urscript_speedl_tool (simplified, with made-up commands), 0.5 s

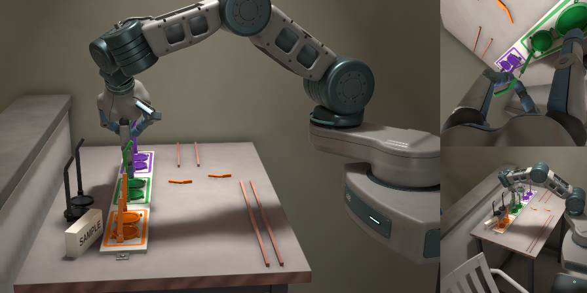R -208 366 1248, -2 80 61, -100 4 -8, 5, tips 0 -12 158, 117 0 144, 0 11 157, -116 0 145. Base. Camera 494, 0 31 95, 100 0 0

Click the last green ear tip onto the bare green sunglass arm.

speedl(in_tool([0.002, -0.001, 0.003, 0.00, 0.01, 0.00]), a=5)
rq_move(255)
set_thumb([0.000, 0.000, 0.000])
set_index([0.000, 0.000, 0.000])
set_middle([0.000, 0.002, 0.001])
set_ring([0.000, 0.000, 0.000])
set_base([0.000, 0.000, 0.000])
